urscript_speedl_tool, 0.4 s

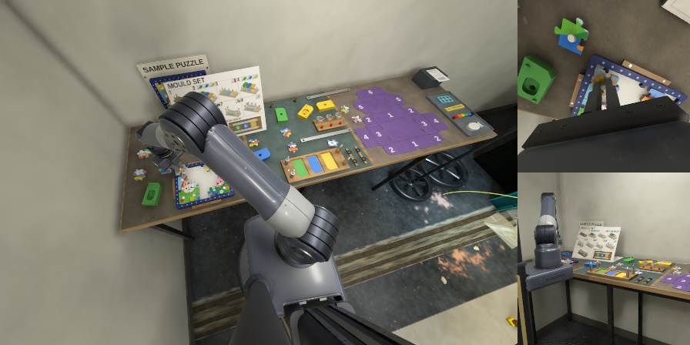R -354 672 377, 1 100 0, 56 0 83, 10. Base. Camera 732, 0 89 47, 100 0 0

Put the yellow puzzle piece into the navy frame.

speedl(in_tool([-0.002, -0.005, 0.013, 0.00, 0.00, 0.00]), a=5)
rq_move(240)
set_base([0.000, 0.000, 0.000])
